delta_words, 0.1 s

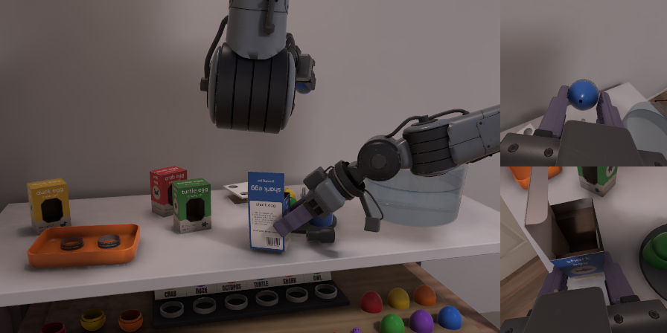R 67 312 794, -73 64 24, 30 -1 95, 48. L 117 77 1063, 36 35 86, 92 0 -38, 40. Base. Camera 371, 0 25 97, 100 0 0

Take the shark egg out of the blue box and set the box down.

R left 1 down 9 near 1 tipaway 0 open 16 L right 0 close 2 B500500500
